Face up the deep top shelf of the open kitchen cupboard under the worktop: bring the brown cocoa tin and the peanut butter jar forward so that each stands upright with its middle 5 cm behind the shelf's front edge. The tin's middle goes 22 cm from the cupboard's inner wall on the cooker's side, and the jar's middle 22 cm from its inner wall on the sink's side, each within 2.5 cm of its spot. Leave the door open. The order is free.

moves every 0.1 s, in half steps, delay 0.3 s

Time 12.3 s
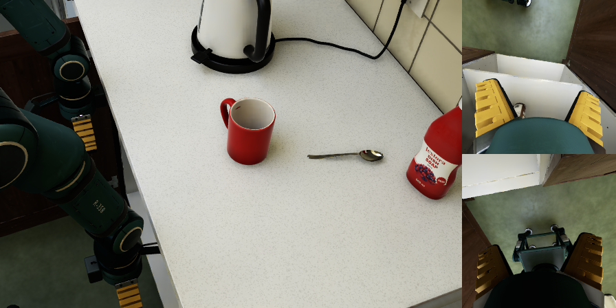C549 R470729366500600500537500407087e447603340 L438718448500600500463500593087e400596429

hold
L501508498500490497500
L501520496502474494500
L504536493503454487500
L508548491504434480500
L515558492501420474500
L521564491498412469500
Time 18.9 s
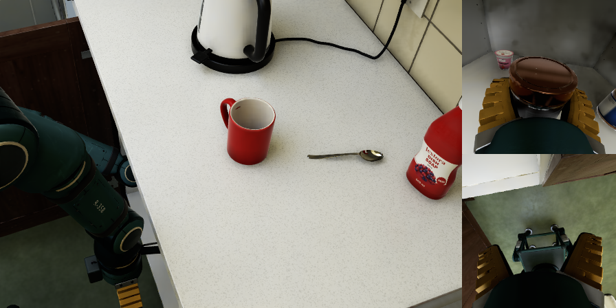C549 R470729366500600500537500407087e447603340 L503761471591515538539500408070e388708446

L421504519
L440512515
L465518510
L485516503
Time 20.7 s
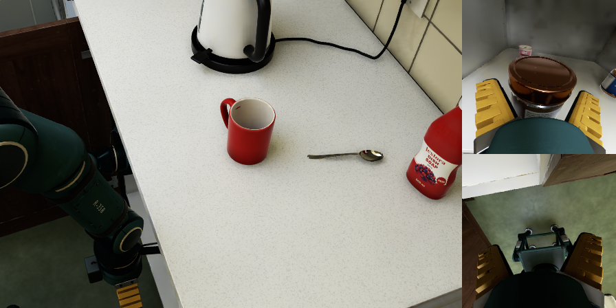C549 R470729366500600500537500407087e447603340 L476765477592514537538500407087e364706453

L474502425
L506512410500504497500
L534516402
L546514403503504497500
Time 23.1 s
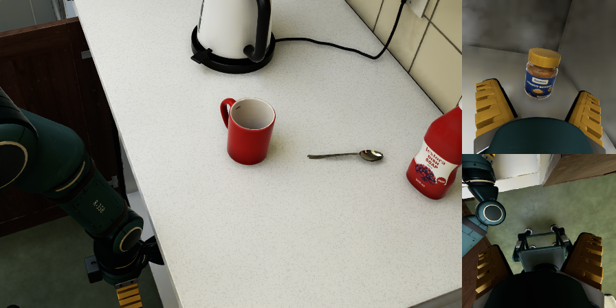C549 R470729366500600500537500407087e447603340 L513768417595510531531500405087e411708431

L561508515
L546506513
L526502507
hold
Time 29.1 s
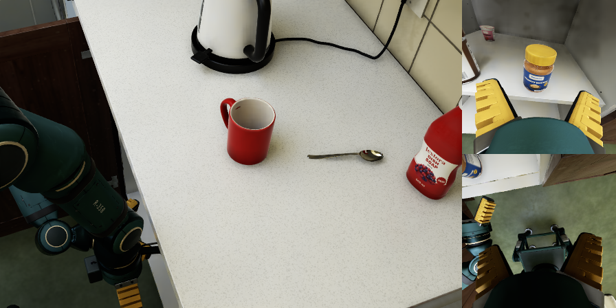C549 R470729366500600500537500407087e447603340 L472765419591525533534500406087e381701453

hold
hold
hold
hold
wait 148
done
